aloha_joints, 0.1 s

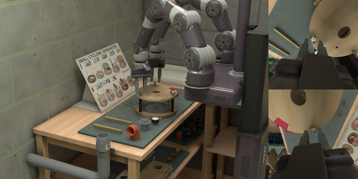R joints -3 22 36 96 0 25 -104, 428 -173 156, 1 0 -100, 96 28 1, 30. L joints -27 32 30 87 0 31 -26, 427 2 150, -1 0 -100, -79 -61 1, 30. Torso joints 805. Base. Camera -494 1801 876, 44 -83 -34, -88 -47 0
[-0.470, 0.559, 0.517, 1.524, 0.008, 0.545, -0.447, 0.32, -0.044, 0.392, 0.627, 1.668, 0.004, 0.444, -1.810, 0.32, 0.805, 0.000, 0.000, 0.000]

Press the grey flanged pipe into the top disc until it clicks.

[-0.421, 0.450, 0.561, 1.645, 0.008, 0.489, -0.471, 0.64, 0.031, 0.311, 0.605, 1.720, 0.005, 0.496, -1.728, 0.32, 0.805, 0.000, 0.000, 0.000]
